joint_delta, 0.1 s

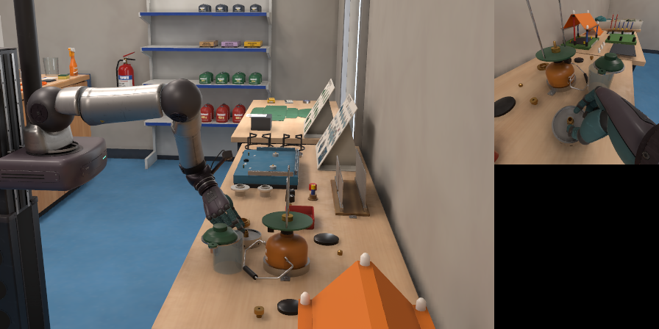R joints 8 84 50 105 55 -92 23, 530 120 51, 61 8 -79, 13 -99 0, 14, tips 15 26 124, 15 68 125, 6 43 74, -10 40 66, -22 39 60. Torso joints 762. Base. Camera 679 -1325 632, -9 96 -27, 100 9 0

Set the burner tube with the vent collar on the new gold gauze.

R494514490473491514494498t500501500i500499500m500500500r500500500l501500500 B500500500
